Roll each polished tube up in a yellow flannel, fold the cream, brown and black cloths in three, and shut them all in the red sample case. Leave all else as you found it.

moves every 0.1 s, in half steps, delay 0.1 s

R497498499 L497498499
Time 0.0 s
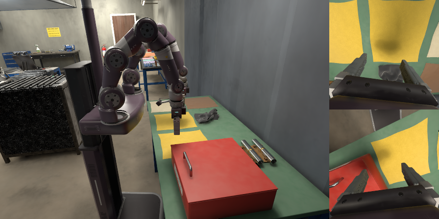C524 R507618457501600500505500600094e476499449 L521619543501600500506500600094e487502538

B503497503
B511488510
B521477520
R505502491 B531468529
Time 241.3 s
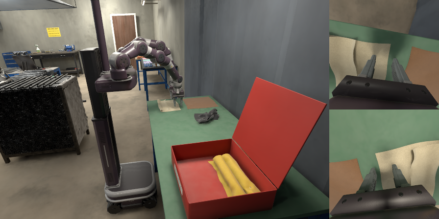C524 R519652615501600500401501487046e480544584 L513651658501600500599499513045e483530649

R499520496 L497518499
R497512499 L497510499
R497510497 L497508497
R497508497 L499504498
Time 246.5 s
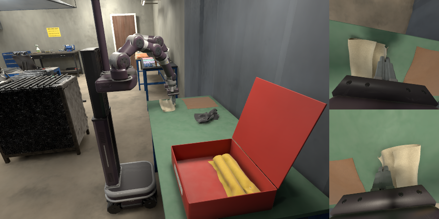C524 R510645614509600502401509487003e475532585 L504645657509600503599491513002e479522649

R464494491500500485500 L463494493503500486500e478492500
R465504493500500483500 L465502493504500483500e480502499
R463510493502500484500e474504500 L463506493504500483500e483508500
R465508493502500484500 L463508493504500483500
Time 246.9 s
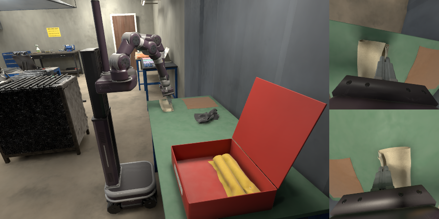C524 R502644613520598502403520487003e467529585 L496644656520598505597480513002e475519649

R469510493502500484500 L470512495505500485500
R475514493502500484500 L474514495505500485500
R478516494502500484500 L476514494505500485500
R478516494502502484500 L477516496503498486500
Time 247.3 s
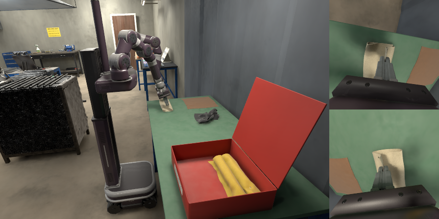C524 R496647612531595504406531487003e458532582 L490647655530595508594469512002e473522650

R476520494502502484500 L477520496504498483500
R477524492502500484500e467530492 L479522496504500483500
R485516495502500488500 L483516496504500488500
R492506497500500496500
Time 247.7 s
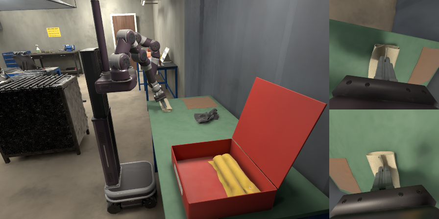C524 R492652611541591506410541488003e450539578 L486651654540591510590459512002e472530651

hold
L499498498
hold
R499498496500500500518 L499498498500500500518
